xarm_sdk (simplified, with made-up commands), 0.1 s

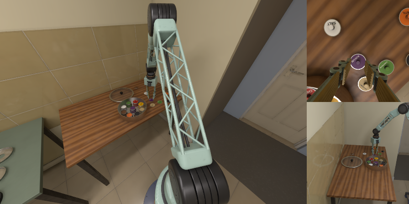R 778 -395 58, 0 0 -100, -83 -56 0, 44. Base. Camera 45 158 769, 59 -47 -65, -62 -78 0
arm.set_servo_cartesian([777.9, -395.5, 58.3, -179.9, 0.0, -55.8])
arm.set_gripper_position(212)
base.move(0.0, 0.0, 0.0)

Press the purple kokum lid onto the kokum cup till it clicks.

arm.set_servo_cartesian([778.1, -395.5, 37.7, -179.9, 0.1, -55.9])
